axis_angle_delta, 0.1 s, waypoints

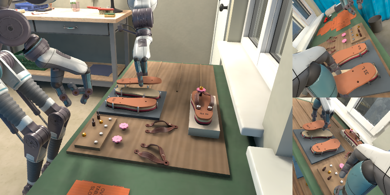R 533 -369 136, -1 0 -100, 85 53 0, 12, tips 22 35 153, 23 81 155, 8 55 93. L 648 -46 83, 1 -1 -100, -31 95 -1, 36, tips 21 -20 153, 22 -100 155, 9 -55 81. Base. Camera 880 -910 464, -21 86 -47, 97 23 0

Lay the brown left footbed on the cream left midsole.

right position: 0.0 0.1 0.0; gripper: 1.3; thumb: 0.0 0.0 0.0; index: 0.0 0.0 0.0; middle: 0.0 0.0 0.0
left position: 0.3 -2.9 0.0; rotation: -0.03 0.02 -1.00 13.5; gripper: 2.1; thumb: 0.0 -0.5 -0.1; index: 0.1 0.6 0.0; middle: 0.0 0.1 0.1
base: 0.0 0.0 0.0
